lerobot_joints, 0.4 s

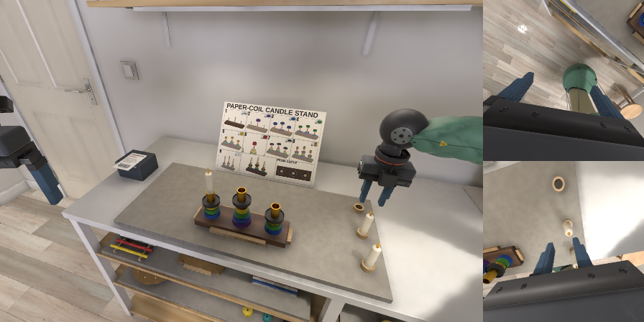R joints 108 74 -108 128 -87 86 -107, 587 -374 165, 0 1 -100, -35 -94 -1, 35. L joints 124 81 -98 140 -67 102 -119, 446 362 327, 0 0 -100, 0 -100 0, 110. Torso joints 608. Camera 147 -4 587, 83 -3 -55, -4 -100 0
{"right_j1.pos": 108.2, "right_j2.pos": 73.6, "right_j3.pos": -108.0, "right_j4.pos": 127.6, "right_j5.pos": -86.5, "right_j6.pos": 86.0, "right_j7.pos": -106.5, "right_grip.pos": 32, "left_j1.pos": 123.9, "left_j2.pos": 81.0, "left_j3.pos": -98.3, "left_j4.pos": 140.0, "left_j5.pos": -67.3, "left_j6.pos": 101.6, "left_j7.pos": -119.0, "left_grip.pos": 100, "t1.pos": 608.2}

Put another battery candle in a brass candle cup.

{"right_j1.pos": 107.9, "right_j2.pos": 75.1, "right_j3.pos": -109.8, "right_j4.pos": 127.4, "right_j5.pos": -88.4, "right_j6.pos": 85.1, "right_j7.pos": -108.2, "right_grip.pos": 32, "left_j1.pos": 124.0, "left_j2.pos": 80.9, "left_j3.pos": -98.2, "left_j4.pos": 139.8, "left_j5.pos": -67.1, "left_j6.pos": 101.8, "left_j7.pos": -119.0, "left_grip.pos": 100, "t1.pos": 605.8}
